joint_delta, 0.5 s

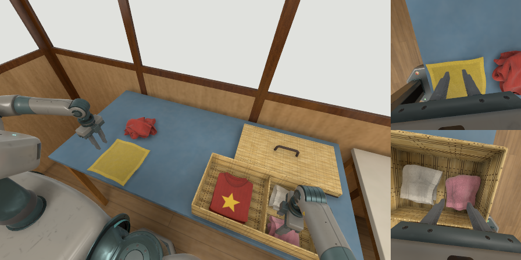R joints 95 93 -106 107 -93 79 -75, 415 -614 852, 1 1 -100, -100 0 -1, 70. L joints 99 69 -109 130 86 -80 -29, 448 354 883, 0 0 -100, 100 0 0, 40. Torso joints 667. Base. Camera 64 -366 1658, 64 26 -72, 38 -93 1

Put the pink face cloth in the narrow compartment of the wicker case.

R536492572547532604552500 B500500500
